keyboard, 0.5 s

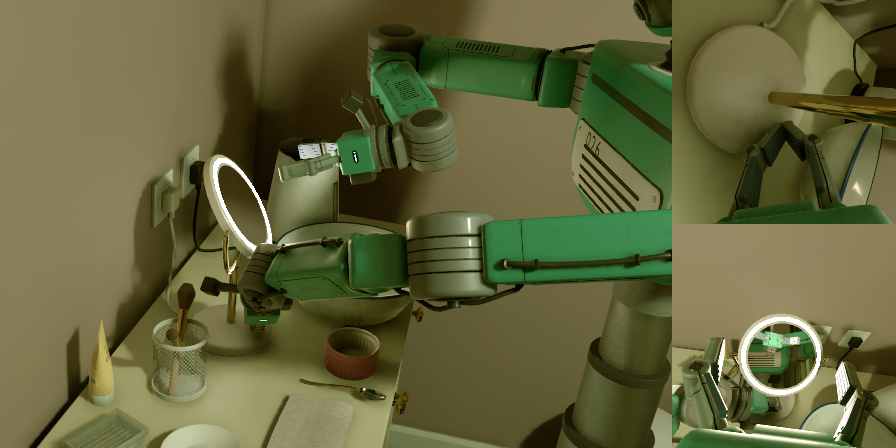R -22 448 1179, -94 32 15, 19 9 98, 116. L -57 737 1194, -10 74 66, -14 -67 73, 0. Camera 775, 5 42 91, 99 -11 0

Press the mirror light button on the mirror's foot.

R> r1 L> r4
